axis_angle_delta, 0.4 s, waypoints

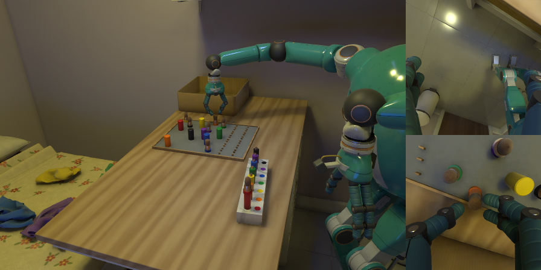R 562 -486 858, -1 0 -100, 100 2 -1, 24, tips 0 -21 145, 12 20 146, -12 20 146. L 375 378 955, 0 0 -100, 0 -100 0, 126, tips 0 75 145, 12 -74 147, -12 -74 147. Camera 707 899 1411, -5 -90 -44, -100 8 -4

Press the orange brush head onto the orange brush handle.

right position: 0.2 -0.1 -3.9; rotation: -0.98 -0.19 0.02 0.1; gripper: 2.5; thumb: 0.0 -0.1 0.0; index: 0.0 0.0 0.0; middle: 0.0 0.0 0.1
left position: 0.0 0.0 0.0
